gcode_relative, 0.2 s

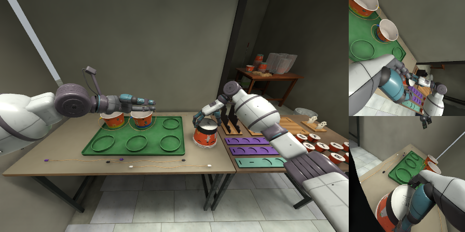R 803 -210 940, 0 -1 -100, -4 100 -1, 119, tips 21 -18 149, 30 134 151, 6 134 152. L 660 102 1169, 11 -99 -10, -74 -15 66, 40, tips 21 -28 153, 34 -88 154, 9 -88 154. Base. Head 0 35. Camera 222 0 1414, 82 0 -57, 0 -100 0

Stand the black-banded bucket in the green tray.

T1 G91 G1 X0.0 Y-0.5 Z-0.7
T1 M100 (thumb) 0.0 1.3 0.5
T1 M100 (index) 0.0 -1.6 0.5
T1 M100 (middle) 0.0 -1.0 0.5
T2 G91 G1 X0.0 Y0.0 Z0.0 A0.0 B0.0 C0.0 S40.5
